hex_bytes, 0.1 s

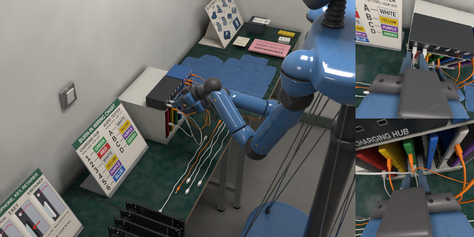R 34 1268 1679, -71 63 32, 42 1 91, 20. L -16 1147 1576, -71 63 32, 41 0 91, 20. Base. Camera 1395, 0 62 79, 100 1 0

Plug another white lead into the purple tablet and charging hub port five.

746805717800800800D627497D87548317EF7E1D5E800800800
